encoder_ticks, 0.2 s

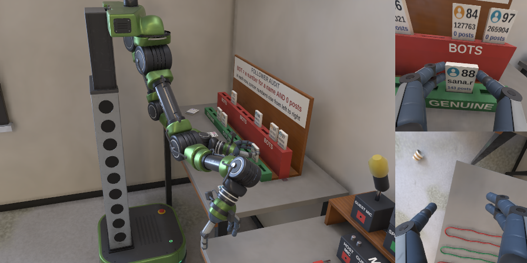R joints 75 38 70 -41 -104 -108, 168 -807 77, -2 8 -100, 94 34 1, 92, tips 0 -55 145, 12 54 147, -12 54 147. L joints -67 23 65 99 27 -2, 506 -331 92, 99 0 -15, 0 -100 0, 53, tips 0 36 145, 12 -35 147, -12 -35 147. Torso joints 566. Base. Camera -137 -1562 824, 26 86 -43, 96 -29 1
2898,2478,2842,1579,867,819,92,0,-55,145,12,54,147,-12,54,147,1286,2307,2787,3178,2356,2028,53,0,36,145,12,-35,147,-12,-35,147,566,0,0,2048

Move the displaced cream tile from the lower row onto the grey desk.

2903,2490,2824,1580,867,820,92,0,-56,145,12,54,147,-12,54,147,1286,2308,2785,3176,2356,2030,38,0,32,144,12,-31,146,-12,-31,146,566,0,0,2048
